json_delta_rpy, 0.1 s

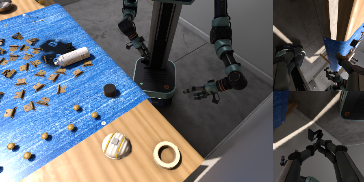R 346 -100 780, 23 63 -74, -97 6 -26, 0, tips 0 -8 145, 12 7 146, -12 6 147. L 610 163 796, -7 -69 -72, 29 -71 65, 90, tips 0 54 145, 12 -53 147, -12 -53 147. Camera 1220 -107 1598, -59 -3 -81, -12 99 5

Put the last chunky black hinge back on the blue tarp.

{"right": {"position": {"x": 6.4, "y": -9.9, "z": 11.8}, "rotation": {"roll": -0.8, "pitch": -0.4, "yaw": 2.8}}}
